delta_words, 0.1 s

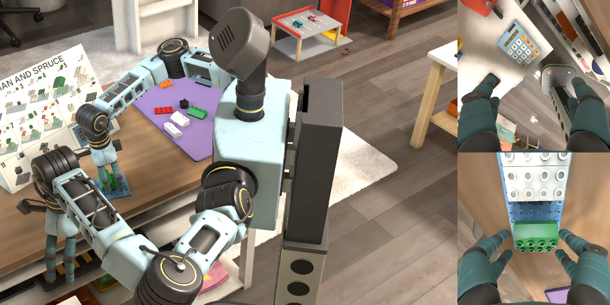R -299 1182 1330, 13 99 7, -34 -2 94, 74, tips 19 -44 131, 19 46 131, -19 44 131, -19 -44 131. L -284 945 834, 0 100 0, 14 0 99, 112, tips 19 66 131, 19 -66 131, -19 -66 131, -19 66 131. Base. Camera 1231, 2 63 78, 100 -3 0

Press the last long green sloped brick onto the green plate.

R up 7 tipaway 0 close 1t500499500i500499500m500501500r500498500 L right 0 B500500500
